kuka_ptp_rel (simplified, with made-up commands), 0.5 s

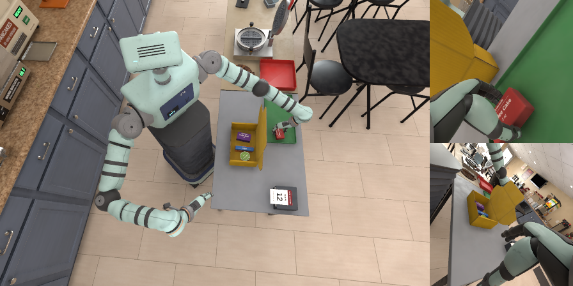R joints 47 66 -34 97 138 -82 -33, 474 -224 239, 2 18 -98, 9 98 18, 81, tips 13 -10 103, 18 89 104, 3 90 105. L joints 50 41 -20 28 122 -130 -106, 480 408 26, 13 -11 -99, 68 73 1, 49, tips 13 -6 105, 17 -68 105, 3 -67 106. Torso joints 265. Base. Camera 600 -229 1171, -29 25 -93, 70 71 -3

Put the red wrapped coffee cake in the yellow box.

L: PTP_REL {A1 -0.05, A2 0.03, A3 -0.01, A4 0.11, A5 0.05, A6 -0.01, A7 0.07}
L: GRIP(29.7)
L: SET_thumb({thumb_x 0.1, thumb_y -10.9, thumb_z -1.1})
L: SET_index({index_x 0.0, index_y 6.4, index_z -0.9})
L: SET_middle({middle_x 0.0, middle_y 3.6, middle_z -1.1})
